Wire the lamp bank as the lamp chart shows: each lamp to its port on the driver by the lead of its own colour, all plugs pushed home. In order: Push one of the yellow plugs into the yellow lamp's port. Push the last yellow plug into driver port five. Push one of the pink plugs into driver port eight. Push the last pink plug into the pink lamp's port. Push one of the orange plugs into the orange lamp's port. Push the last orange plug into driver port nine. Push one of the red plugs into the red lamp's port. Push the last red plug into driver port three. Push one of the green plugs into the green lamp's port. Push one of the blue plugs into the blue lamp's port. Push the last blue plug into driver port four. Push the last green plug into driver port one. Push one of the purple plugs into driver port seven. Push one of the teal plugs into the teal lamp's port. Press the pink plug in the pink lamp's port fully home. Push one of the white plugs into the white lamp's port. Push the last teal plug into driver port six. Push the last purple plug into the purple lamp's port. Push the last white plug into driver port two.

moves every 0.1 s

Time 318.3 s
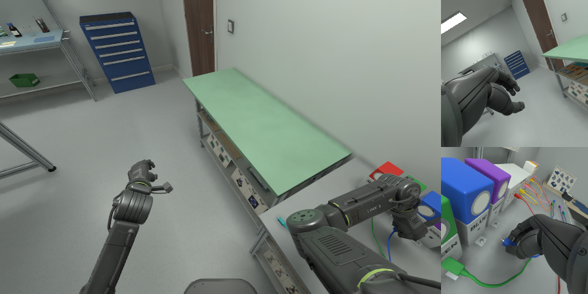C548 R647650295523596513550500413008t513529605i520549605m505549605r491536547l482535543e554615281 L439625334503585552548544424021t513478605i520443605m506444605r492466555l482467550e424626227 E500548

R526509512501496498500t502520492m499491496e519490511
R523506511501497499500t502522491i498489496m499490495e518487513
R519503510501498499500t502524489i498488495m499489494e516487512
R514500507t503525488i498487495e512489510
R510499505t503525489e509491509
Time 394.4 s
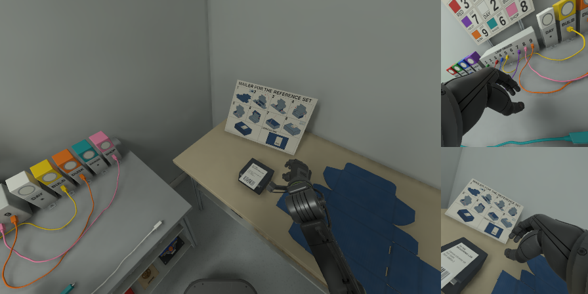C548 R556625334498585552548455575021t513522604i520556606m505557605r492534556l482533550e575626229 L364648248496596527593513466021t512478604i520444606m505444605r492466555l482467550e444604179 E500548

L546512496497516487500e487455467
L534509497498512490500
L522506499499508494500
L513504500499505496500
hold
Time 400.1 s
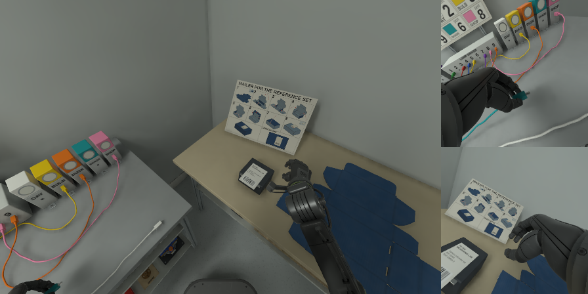C548 R556625334498585552548455575021t513522604i520556606m505557605r492534556l482533550e575626229 L384649255516597521579500439008t512471604i519451606m504450604r491465547l482465543e436592170 E500548

B502503484
B504506467
L500500501 B507510451
Lt502483494i499511496r500499500 B509512440
B510513434
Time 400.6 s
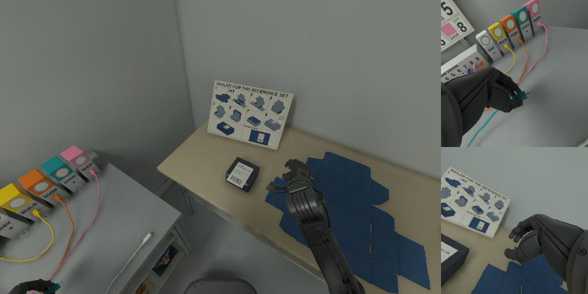C548 R556625334498585552548455575021t513522604i520556606m505557605r492534556l482533550e575626231 L384649255516597521579500439008t512471604i520451606m504450604r491464547l482465543e438592168 E500548

B510513434
B509512439
B507509449
B505507464
B502504482
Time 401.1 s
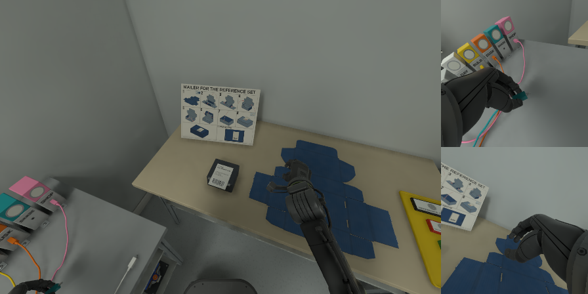C548 R556625334498585552548455575021t513522604i520556606m505557605r492534556l482533550e575626229 L384649255516597521579500439008t511471605i521452605m504450604r491464547l482465543e437592169 E500548

hold
hold
hold
hold
hold
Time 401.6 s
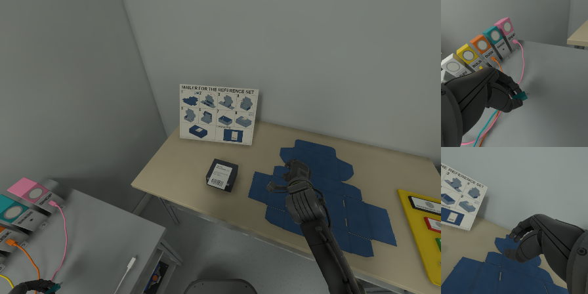C548 R556625334498585552548455575021t513522604i520556606m505557605r492534556l482533550e575626229 L384649255516597521579500439008t511471605i521452605m504450604r491464547l482465543e436592170 E500548

hold
hold
hold
L491499502501495501500
L480499504501490503500
L466498507502484504500
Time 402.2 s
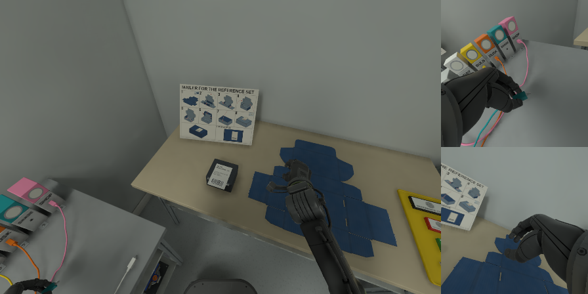C548 R556625334498585552548455575021t513522604i520556606m505557605r492534556l482533550e575626229 L380648256513597523583502444008t511471605i521452605m504450604r491464547l482465543e436594172 E500548

L458498509502479506500t504481493i497511496m500508497
L453498510502476506500t504478491i497512495m500509496
L453498509502475507500t504476490i497514495m500510496
L457498509502475507500t504475489i497514494m500510495
L462498508502475507500
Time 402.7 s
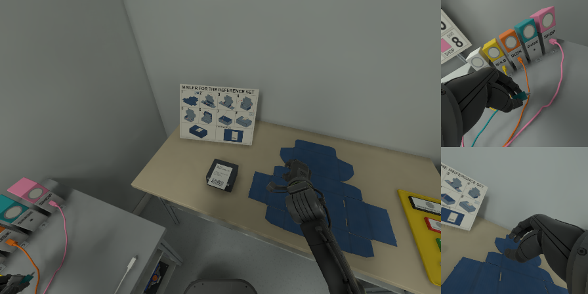C548 R556625334498585552548455575021t513522604i520556606m505557605r492534556l482533550e575626229 L361648259497596527596510474007t512471604i520452606m505450605r491464547l482465543e436609184 E500548

L468498506501474506500
L474499505501474505500
L480499503500474505500
L486499502500474505500
L491499503500473504500
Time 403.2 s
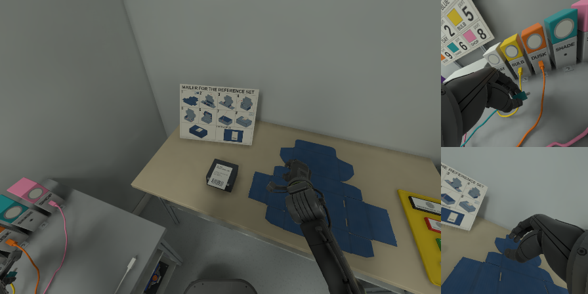C548 R556625334498585552548455575021t513522604i520556606m505557605r492534556l482533550e575626229 L351647261481595524598517510007t512471604i519452606m505450604r491464547l482465543e439622202 E500548

L494499504500473503500e509518545
L497500507500474501500
L498500509500474501500
L500500513500474500500
L502499516500474499500
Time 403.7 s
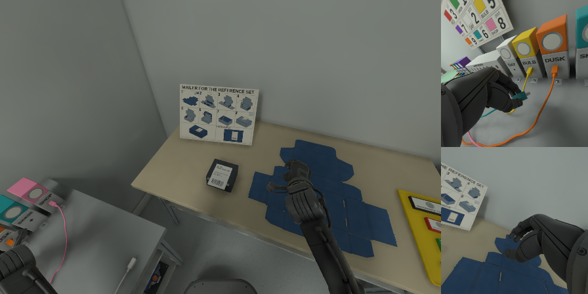C548 R556625334498585552548455575021t513522604i520556606m505557605r492534556l482533550e575626229 L349648264472595516588518545007t512471604i519452606m505450604r491464547l482465543e441628221 E500548

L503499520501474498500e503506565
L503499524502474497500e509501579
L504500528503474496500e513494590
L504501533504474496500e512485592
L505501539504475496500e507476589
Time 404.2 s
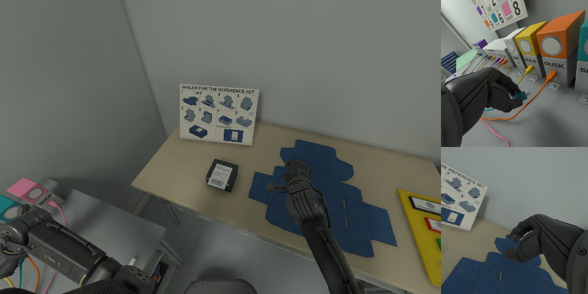C548 R556625334498585552548455575021t513522604i520556606m505557605r492534556l482533550e575626229 L350648274472596510566511574007t511471604i519452606m505450604r491464547l482465543e444628252 E500548

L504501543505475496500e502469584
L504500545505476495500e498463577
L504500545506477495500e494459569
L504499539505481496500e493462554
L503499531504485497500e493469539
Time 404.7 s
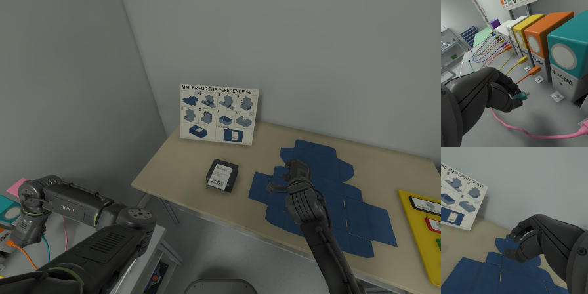C548 R556625334498585552548455576021t513522604i520556606m505557605r492534556l482533550e575626228 L352649291475597509539502592007t511471604i519452606m505450604r491464547l482465543e444614282 E500548

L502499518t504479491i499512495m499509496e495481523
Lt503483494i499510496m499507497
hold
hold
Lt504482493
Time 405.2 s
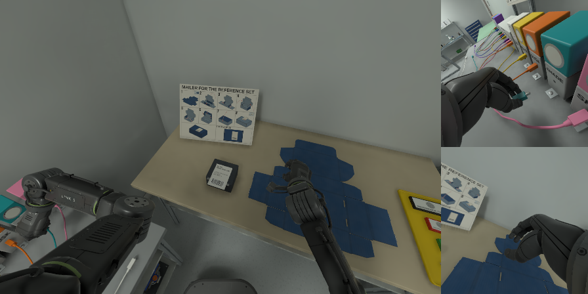C548 R556625334498585552548455575021t513522604i520556606m505557605r492534556l482533550e575626228 L352648295476597509535500594008t511472605i520452605m505450605r491464547l482465543e443609288 E500548

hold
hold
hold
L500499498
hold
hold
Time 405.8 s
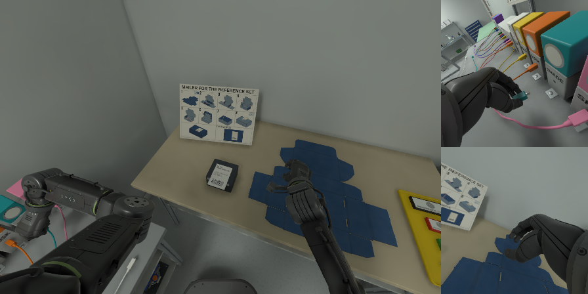C548 R556625334498585552548455575021t513522604i520556606m505557605r492534556l482533550e575626228 L352648295476597509535500594008t512471604i520452606m505450605r491464547l482465543e443609288 E500548

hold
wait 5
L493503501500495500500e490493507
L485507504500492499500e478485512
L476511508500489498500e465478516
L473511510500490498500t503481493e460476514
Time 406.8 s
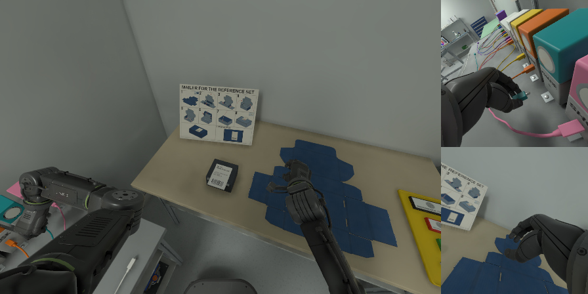C548 R556625334498585552548455576021t513522604i520556606m505557605r492534556l482533550e575625228 L347651296476597506526500597008t512471604i520452606m505450605r491464547l482465543e437606291 E500548

L474507509500493499500t503479491i498512495m500509496e463477512
L478503508500496500500t504476490i498513494m500510495e471479509
L485500505t504475489e480484507
L490499504i497513495e486488505
L493499502501500500500t504478492i497510496m498509496e491491504
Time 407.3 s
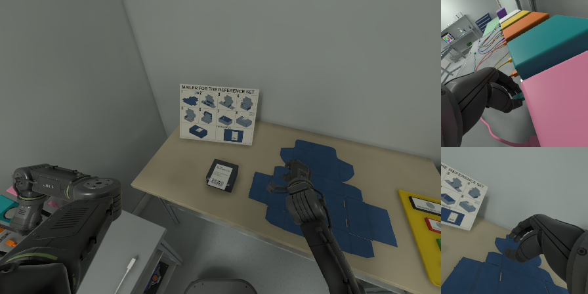C548 R556625334498585552548455575021t513522604i520556606m505557605r492534556l482533550e575625228 L339653299477597504521501598007t511471604i520452605m506450604r491464547l482465543e425598294 E500548

L495498502t504482494i498509497m498508497e492492504
L496499502e494492503
L497499502m500507497e494493503
Lt505480492i498511496m500509496e495495502
L498500500t505477491i497512495m500510495
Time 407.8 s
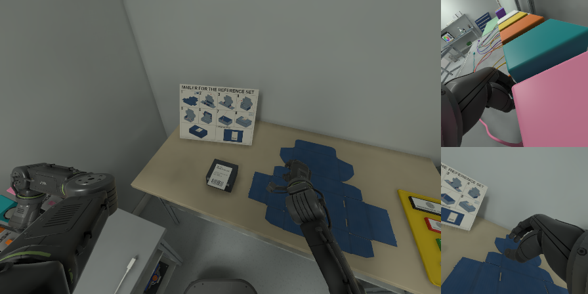C548 R556625334498585552548455575021t513522604i520556606m505557605r492534556l482533550e575626228 L337653300477597505521500598007t511471605i521452606m505450605r491464547l482465543e423595296 E500548

Lt506475489i497513494m500511494
hold
hold
L504499498
L508499496e511499506
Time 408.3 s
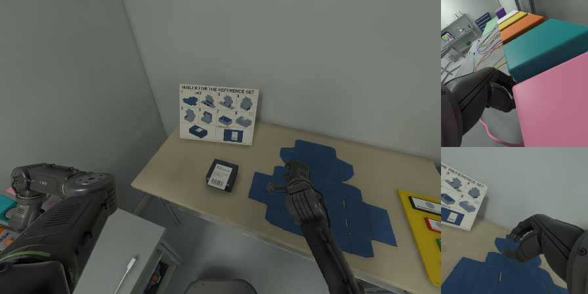C548 R556625334498585552548455575021t513522604i520556606m505557605r492534556l482533550e575626228 L338653300477597505521500598007t512471604i522452605m506450604r491464547l482465543e423595296 E500548

L509498496e512496507
L507496497t505483493i496509496m498508496e508494507
L504496498i496509497e502493506
L501498500e498493504
L498499501i498511496m499507497e495493503
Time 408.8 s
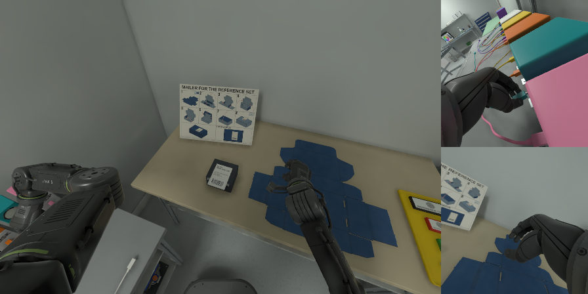C548 R556625334498585552548455575021t513522604i520556606m505557605r492534556l482533550e575626228 L340652299477597505521500598008t513471604i520451606m505450604r491464547l482465543e426593298 E500548

L496499501e493493502
L495499501
L495499501
L496499501
L497499501
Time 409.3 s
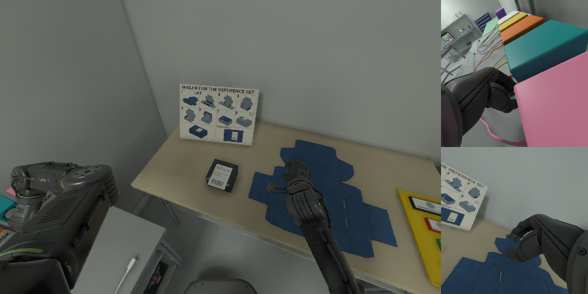C548 R556625334498585552548455575021t513522604i520556606m505557605r492534556l482533550e575626228 L338652300477597505521500598008t512471604i521452606m504450604r491464547l482465543e423591298 E500548

Lt504480493i497512495m500508497
Lt505478491i497513494m500509496
L498500500t505475490i497514494m500510496
hold
hold
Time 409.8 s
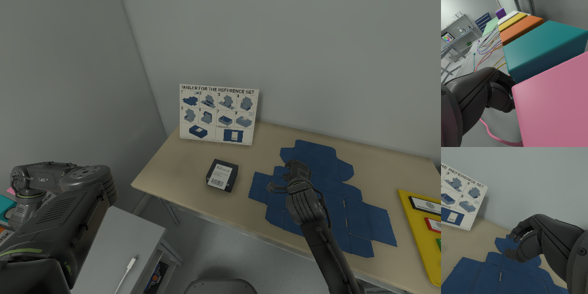C548 R556625334498585552548455575021t513522604i520556606m505557605r492534556l482533550e575626228 L337652300477597505521500598007t511471604i522452605m505450605r491464547l482465543e422591298 E500548

L499499500m500510495
L498499501t508466481i494519491m500516492
L497500503t509460474i493523488m499519489
L496500504t509459473i493524488m500520489
L495501503i493524487m502519489
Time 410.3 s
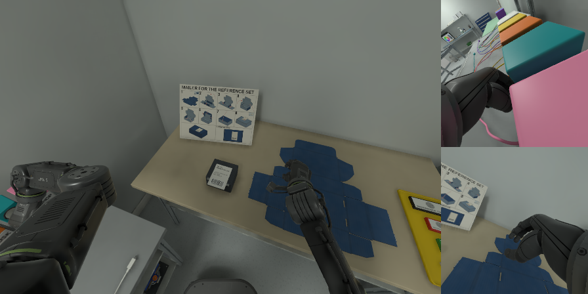C548 R556625334498585552548455575021t513522604i520556606m505557605r492534556l482533550e574626229 L337652301477597505521500598006t511470604i521451606m505450604r491464547l482465543e421591298 E500548

L494501504i494525486
L493502504
L492502504
L491502503
L491502503t509460472i495525487
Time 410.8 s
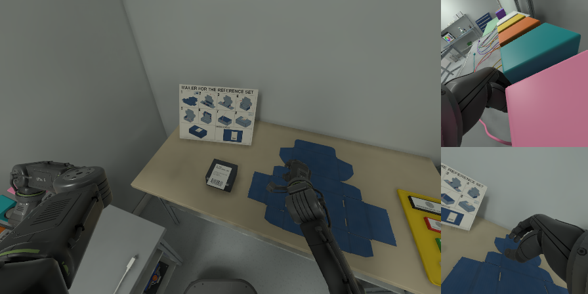C548 R556625334498585552548455575021t513522604i520556606m505557605r492534556l482533550e574626229 L335652302477597505520500598006t510469604i520451606m504450604r491464547l482465543e418591298 E500548

L492503504
hold
L496501504
Lt510462474m499522487
hold
hold
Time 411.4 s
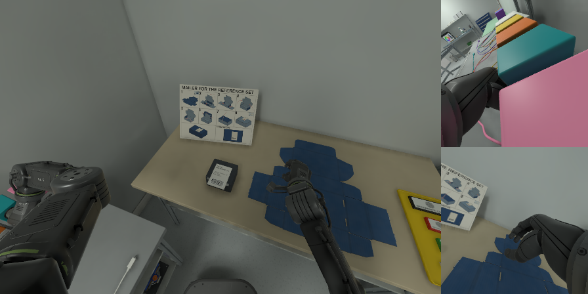C548 R556625334498585552548455575021t513522604i520556606m505557605r492534556l482533550e574626229 L335653302477597505520500598006t509468603i520450606m506448605r491464547l482465543e418591298 E500548

hold
L499500501500500500500t505478490i497514494m499512494
L501499498t500501500i500501500m499500500
L502499498i500499500m500499500
Lt500501500i500499500m500499500
Lt500501500i500498500m500499500
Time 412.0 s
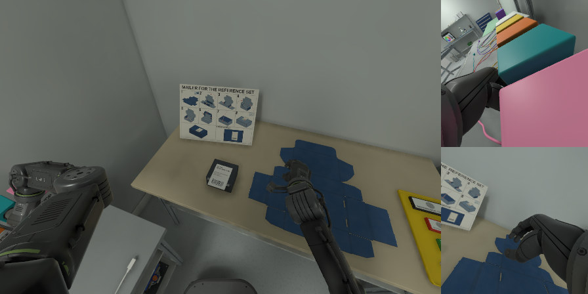C548 R556625334498585552548455576021t513522604i520556606m505557605r492534556l482533550e575626228 L336652301477597504520500598010t509470603i520448607m506446606r491464547l482465543e420591297 E500548

L502497498t500502500i500498500m500498500
L506490497t502508500i500494499m499494499r500500501l500502502
L512482495t503507501i500496499r500502505l500501502e521490512
L524476491501503501500t503505501m500498500r500501504l501502505e538485520
L534475486500506501500m500502501l501501503e550482522
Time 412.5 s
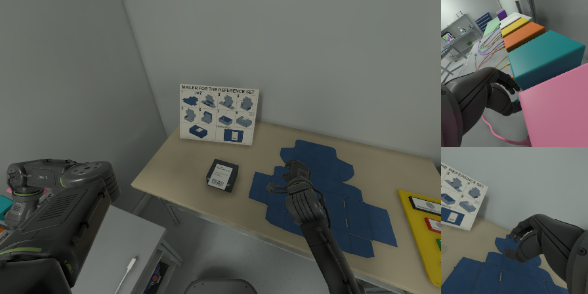C548 R556625334498585552548455575021t513522604i520556606m505557605r492534556l482533550e575626228 L339648300477597506521499598023t511477604i520443606m505440605r491466551l482466545e426588301 E500548

L539476484500509502500i500501500m500503500r500502503e555483519
L538480483499509502500t501500500r500502503l500500501e551481515
L531485486499508502500r500501503l500500501e539479512
L522490490499506501500l500500501e526482508
L514494493l500500501e514485506
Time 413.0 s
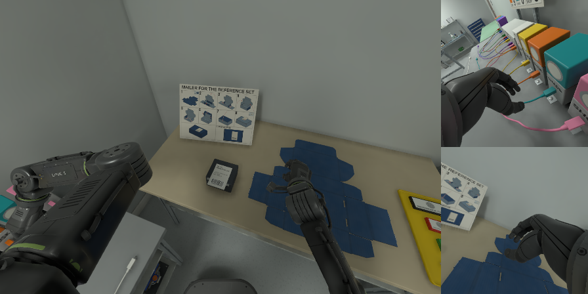C548 R556625334498585552548455575021t513522604i520556606m505557605r492534556l482533550e575626228 L352640295475596509532500595021t513478604i520444606m505443605r491467555l482467548e444580307 E500548

L508496496r500499501l500500501e507489504
Ll500500501
hold
L501499499500500500500l501500501
hold
hold
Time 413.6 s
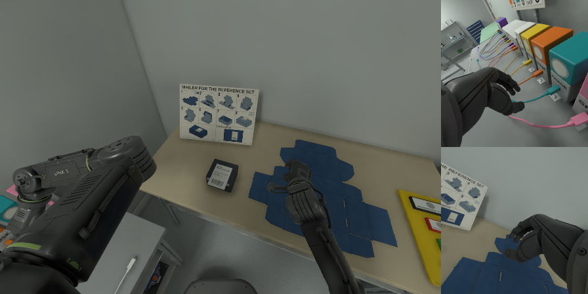C548 R556625334498585552548455575021t513522604i520556606m505557605r492534556l482533550e575625228 L354639294475596509534500594021t513478604i520444606m505443605r491466556l482467550e447577308 E500548

L504500509e501494502
L508500521e503489503
L513500533500501500500e504484505
L514499537e503482505
L513499533e502485504
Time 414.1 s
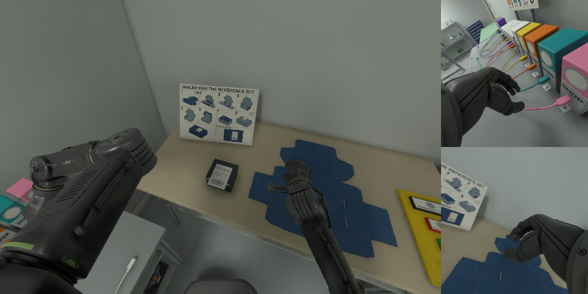C548 R556625334498585552548455575021t513522604i520556606m505557605r492534556l482533550e575625228 L358640304475597509534500594021t513478604i520444606m505443605r491466556l482467550e448573310 E500548

L510499525e500488503
L506500516e498491502
L503500509e497492502
L502499504e499495501
hold
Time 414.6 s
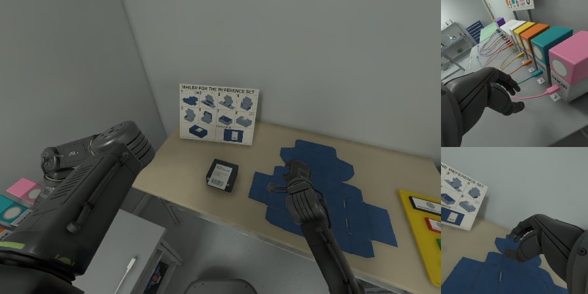C548 R556625334498585552548455575021t513522604i520556606m505557605r492534556l482533550e575625228 L360640310475596509534500594021t513478604i520444606m505443605r491466556l482467550e447569310 E500548

hold
L500499499
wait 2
L489504503e485499500
L478510507e470502499
L464516512501500499500
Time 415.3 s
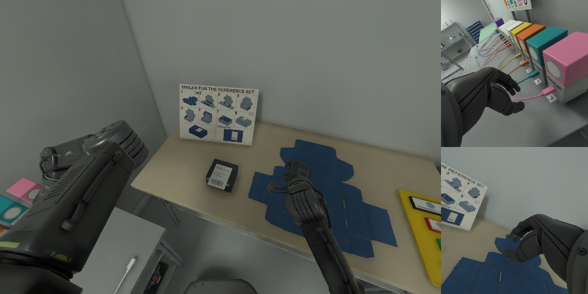C548 R556625334498585552548455575021t513522604i520556606m505557605r492534556l482533550e575625228 L356642312475597508534501594021t513478604i520444606m505443605r491466556l482467550e443569311 E500548

L457521514
L461523512
L471523509
L482520505
L490515502
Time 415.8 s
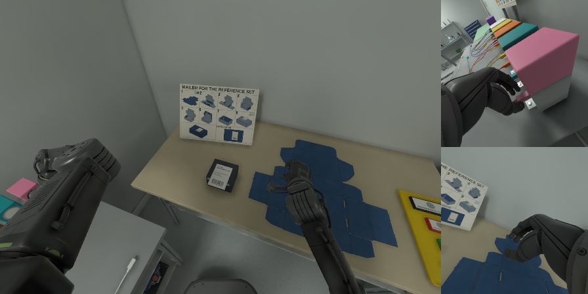C548 R556625334498585552548455576021t513522604i520556606m505557605r492534556l482533550e575625228 L344651317476597509534500594021t513478604i520444606m505443605r491466556l482467550e426577305 E500548

L496509501
hold
L500501500
hold
Lt500498500i500504500m500502500
Lt500495500i500506500m500505500
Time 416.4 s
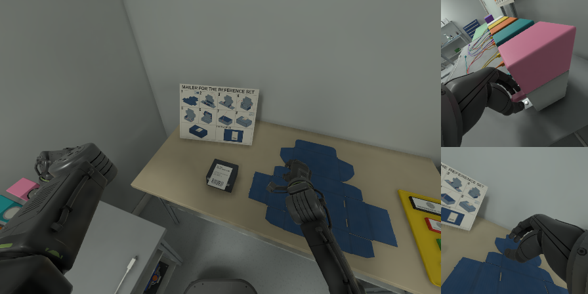C548 R556625334498585552548455575021t513522604i520556606m505557605r492534556l482533550e575625228 L343653317476597509534499594020t513477604i520445606m505444605r491466556l482467550e423579304 E500548

Li500506500
Lt500496500i500506500m500505500
Lt500496500i500501499m500505500
L501499499t500496500m500505500
Lt500496499i499505499m500502499
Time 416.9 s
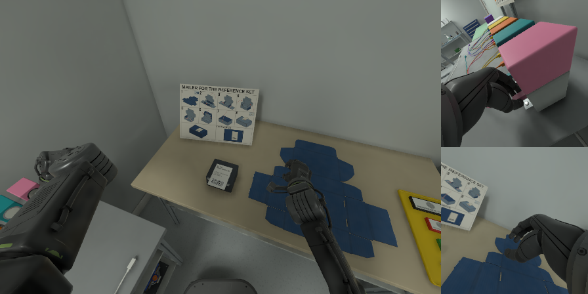C548 R556625334498585552548455575021t513522604i520556606m505557605r492534556l482533550e575626228 L343653317476597509534499594010t513473605i521449605m505450606r491466556l482467550e423579304 E500548

Lt501487495i498511497m499505497r500500498l500500499
Lt502478490i497515495m499510494l500500498
Lt503476489i497515494m499511494r500500497
Li497515494l501500498
Lr500500498l501500498
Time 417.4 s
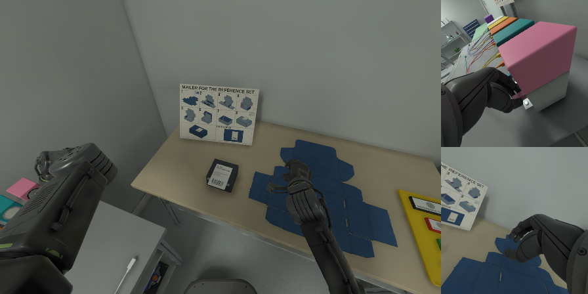C548 R556625334498585552548455575021t513522604i520556606m505557605r492534556l482533550e575625228 L343653317476597509534499594007t513471604i520451606m505451605r492466552l483467547e424579304 E500548

Lt502477490r500500498
Lr500500498l500500498
hold
Lr500500498l500500498
hold
hold
Lr500499498l500499499
L501499500
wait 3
